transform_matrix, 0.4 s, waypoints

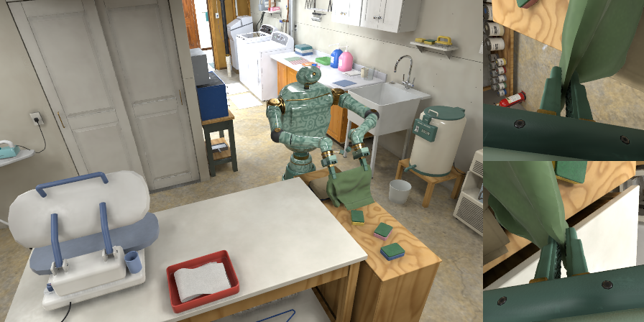R 677 -100 124, 65 -1 -76, 76 -1 65, 8. L 669 109 127, 65 -1 -76, -76 0 -65, 7. Base. Camera 2010 -907 1162, -84 17 -51, 25 97 -8
right matrix: 0.013 0.760 0.650 0.677 1.000 -0.008 -0.011 -0.100 -0.004 0.650 -0.760 0.124; gripper: 0.008
left matrix: -0.007 -0.761 0.649 0.669 -1.000 0.000 -0.010 0.109 0.008 -0.649 -0.760 0.127; gripper: 0.007
base: 0.000 0.000 0.000

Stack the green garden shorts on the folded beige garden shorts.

right matrix: 0.014 0.604 0.797 0.536 1.000 -0.007 -0.012 -0.098 -0.002 0.797 -0.604 0.056; gripper: 0.006
left matrix: -0.010 -0.601 0.799 0.529 -1.000 -0.001 -0.013 0.111 0.009 -0.799 -0.601 0.057; gripper: 0.004
